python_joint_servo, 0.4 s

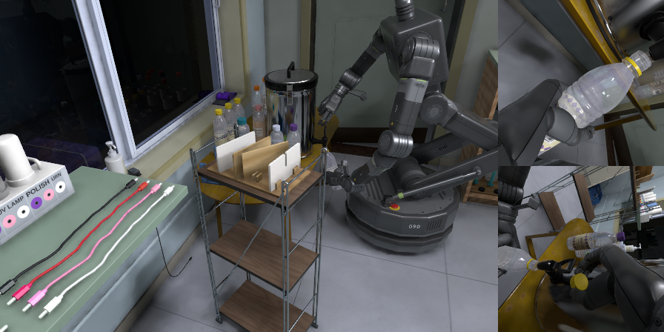R joints 45 26 -70 129 6 -76 -2, 407 6 600, 47 -16 -87, 31 95 0, 23, tips 15 28 124, 23 66 125, 6 67 125, -10 43 56, -22 42 51. L joints 29 22 -74 49 10 42 115, 348 11 353, -15 -99 -8, -94 12 33, 25, tips 18 -20 125, 23 -73 127, 6 -48 117, -12 -53 118, -28 -90 109. Torso joints 98. Base. Camera 531 1556 1278, 13 -85 -51, -99 -12 -6
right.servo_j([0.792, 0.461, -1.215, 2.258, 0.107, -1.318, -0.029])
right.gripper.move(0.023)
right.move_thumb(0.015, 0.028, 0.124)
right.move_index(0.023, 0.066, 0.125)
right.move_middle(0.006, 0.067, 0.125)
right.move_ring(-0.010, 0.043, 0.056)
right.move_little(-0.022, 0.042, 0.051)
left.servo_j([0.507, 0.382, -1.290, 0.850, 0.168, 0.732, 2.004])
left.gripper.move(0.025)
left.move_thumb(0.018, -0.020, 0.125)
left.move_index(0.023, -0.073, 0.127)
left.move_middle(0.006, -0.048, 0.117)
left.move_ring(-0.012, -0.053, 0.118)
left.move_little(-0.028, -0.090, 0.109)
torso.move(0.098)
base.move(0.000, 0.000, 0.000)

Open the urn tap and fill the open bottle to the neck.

right.servo_j([0.784, 0.473, -1.213, 2.222, 0.106, -1.266, -0.034])
right.gripper.move(0.009)
right.move_thumb(0.016, 0.045, 0.119)
right.move_index(0.022, 0.058, 0.123)
right.move_middle(0.006, 0.058, 0.122)
right.move_little(-0.021, 0.042, 0.051)
left.servo_j([0.508, 0.370, -1.283, 0.831, 0.172, 0.743, 2.000])
left.gripper.move(0.011)
left.move_thumb(0.016, -0.027, 0.125)
left.move_index(0.023, -0.071, 0.127)
left.move_middle(0.005, -0.044, 0.114)
left.move_ring(-0.012, -0.050, 0.117)
left.move_little(-0.028, -0.089, 0.109)
